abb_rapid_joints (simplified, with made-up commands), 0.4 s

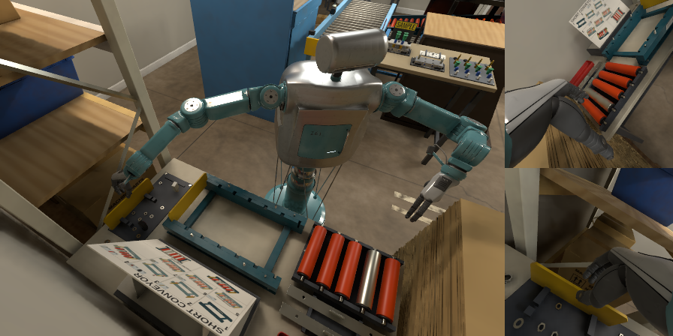R joints 42 82 -47 50 53 -64 104, 324 -841 112, 22 -13 -97, -50 -87 0, 26, tips 15 26 124, 22 67 125, 4 67 125. L joints 72 63 -50 114 85 -73 2, 480 241 247, 0 0 -100, -70 71 0, 96, tips 15 12 123, 21 -106 124, 4 -106 125. Torso joints 307. Base. Camera 903 -332 941, -65 2 -76, 2 100 1
T_ROB_R: MoveAbsJ [41.7,82.2,-47.1,49.7,52.8,-63.9,103.8], v10, fine, tool0;
T_ROB_R: g_MoveTo 25.9;
T_ROB_R: Set_thumb [15.0,26.2,124.0];
T_ROB_R: Set_index [21.6,66.9,125.0];
T_ROB_R: Set_middle [4.2,67.3,125.2];
T_ROB_L: MoveAbsJ [71.8,62.5,-50.1,114.2,85.0,-72.8,1.7], v10, fine, tool0;
T_ROB_L: g_MoveTo 96.0;
T_ROB_L: Set_thumb [15.2,12.0,123.1];
T_ROB_L: Set_index [21.2,-105.7,124.2];
T_ROB_L: Set_middle [4.1,-106.2,125.3];
Set_torso [306.5];
Set_base [0.0,0.0,0.0];

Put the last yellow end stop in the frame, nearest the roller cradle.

T_ROB_R: MoveAbsJ [40.7,80.8,-47.5,48.1,52.7,-61.8,103.9], v40, fine, tool0;
T_ROB_R: Set_thumb [15.0,26.1,124.0];
T_ROB_R: Set_index [21.6,66.1,124.9];
T_ROB_R: Set_middle [4.2,67.4,125.2];
Set_base [-0.1,-0.2,0.0];
